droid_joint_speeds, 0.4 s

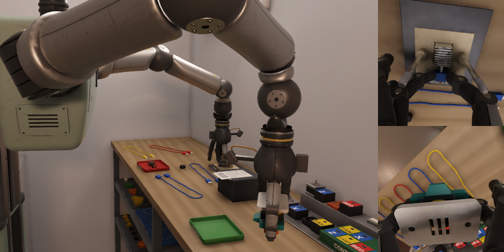R joints 115 52 -119 114 -75 10 84, 484 -284 145, 0 1 -100, 42 91 1, 72, tips 0 -48 145, 23 79 145, 0 42 147, -23 78 145. L joints 101 45 -136 58 -60 26 -156, 603 511 40, 0 0 -100, 12 -99 0, 13, tips 0 16 144, 23 -78 145, 0 -15 146, -23 -77 145. Torso joints 768. Base. Camera 210 -893 431, 18 97 -16, 98 -18 2

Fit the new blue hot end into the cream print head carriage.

[0.00, 0.00, 0.00, 0.00, 0.00, 0.00, 0.00, 0.54, 0.000, 0.000, 0.000, 0.000, 0.000, 0.000, 0.000, 0.000, 0.000, 0.000, 0.000, 0.000, 0.00, 0.00, 0.00, 0.00, 0.00, 0.00, 0.00, 0.88, 0.000, 0.018, 0.007, 0.000, 0.000, 0.000, 0.000, -0.032, 0.012, 0.000, 0.000, 0.000, 0.000, 0.000, 0.000, 0.000]
